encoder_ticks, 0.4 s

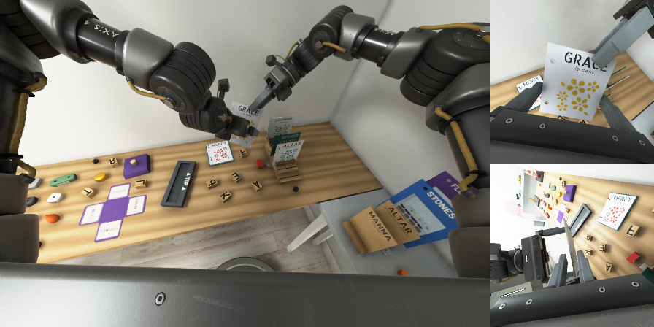R joints 103 17 -101 66 -52 60 -69, 579 -14 1092, -35 71 -61, 63 -30 -72, 20. L joints 117 14 -110 125 -60 -30 -5, 536 33 1048, 63 -30 -72, -42 -91 1, 107. Torso joints 714. Base. Camera 124 2 1402, 60 2 -80, 3 -100 0
3220,2239,902,2803,1453,2725,1258,20,3383,2205,798,3470,1363,1711,1989,107,714,0,0,2048

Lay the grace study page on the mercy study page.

3244,2241,873,2775,1447,2770,1240,20,3371,2207,790,3487,1357,1703,2015,102,714,0,0,2048
